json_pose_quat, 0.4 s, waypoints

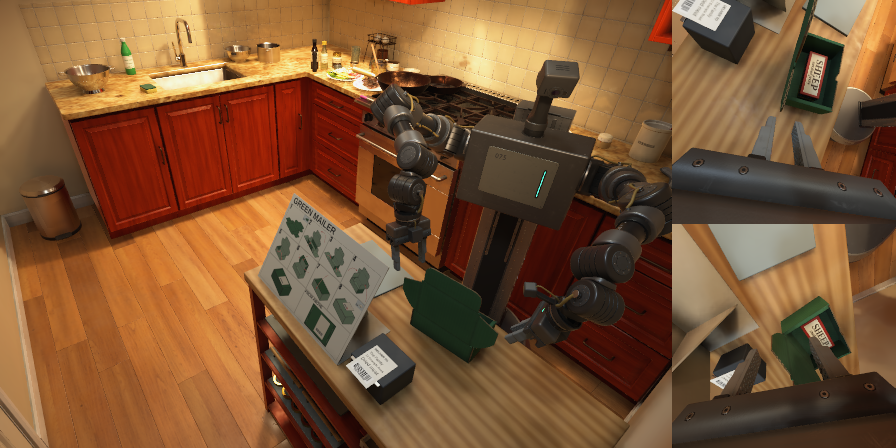R 616 -142 193, 10 22 -97, -84 54 4, 68. L 693 160 179, -8 -50 -86, -99 13 1, 24. Base. Camera 1447 141 924, -69 -43 -58, -55 84 3
{"right": {"position": [0.616, -0.142, 0.193], "rotation": [0.098, -0.473, 0.872, 0.074], "gripper": 0.068}, "left": {"position": [0.693, 0.160, 0.179], "rotation": [0.200, 0.637, -0.725, 0.169], "gripper": 0.024}, "base": [0.000, 0.000, 0.000]}

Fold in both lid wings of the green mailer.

{"right": {"position": [0.638, -0.143, 0.201], "rotation": [0.100, -0.630, 0.766, 0.080]}, "left": {"position": [0.697, 0.158, 0.178], "rotation": [0.207, 0.615, -0.741, 0.172]}}
